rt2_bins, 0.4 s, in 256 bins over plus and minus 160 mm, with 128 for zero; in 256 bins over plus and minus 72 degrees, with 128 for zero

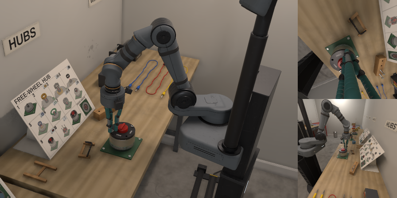R 432 241 117, 1 0 -100, 90 45 1, 17. Base. Camera -206 1168 1013, 38 -75 -55, -87 -49 7

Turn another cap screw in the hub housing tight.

0 128 128 125 128 129 121 255 128 128 128
